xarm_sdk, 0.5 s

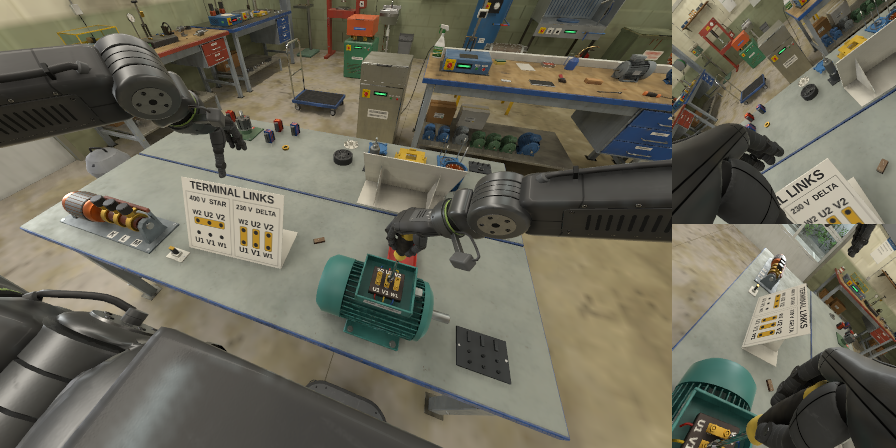R 422 -17 411, 5 -2 -100, 27 96 0, 19, tips 18 23 104, 19 52 105, 4 56 106, -10 47 100, -23 50 92. L 443 370 528, 0 0 -100, -98 -21 0, 81, tips 13 10 103, 18 -89 104, 3 -90 105, -11 -90 102, -24 -88 86. Base. Camera 126 27 802, 61 21 -77, 33 -94 0
right.set_servo_cartesian([421.7, -16.7, 411.4, -179.7, 3.2, 164.4])
right.set_gripper_position(199)
right.move_thumb(17.8, 22.8, 104.3)
right.move_index(18.6, 52.3, 104.8)
right.move_middle(3.8, 56.3, 105.5)
right.move_ring(-10.2, 46.8, 100.4)
right.move_little(-22.8, 50.0, 91.8)
left.set_servo_cartesian([442.9, 370.3, 527.5, 179.9, -0.1, -77.9])
left.set_gripper_position(850)
left.move_thumb(12.6, 10.4, 103.3)
left.move_index(17.7, -89.0, 104.3)
left.move_middle(3.4, -89.5, 105.3)
left.move_ring(-10.5, -90.1, 102.1)
left.move_little(-23.7, -87.9, 85.7)
base.move(0.0, 0.0, 0.0)

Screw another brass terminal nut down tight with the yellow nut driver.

right.set_servo_cartesian([423.5, -22.3, 413.2, -180.4, 2.5, 218.3])
right.set_gripper_position(41)
right.move_thumb(15.7, 49.8, 93.7)
right.move_index(16.9, 40.9, 100.9)
right.move_middle(4.0, 42.8, 100.1)
right.move_ring(-9.8, 44.4, 99.4)
left.set_servo_cartesian([443.6, 369.3, 527.6, 179.9, 0.0, -77.9])
base.move(-0.1, 0.0, 0.0)
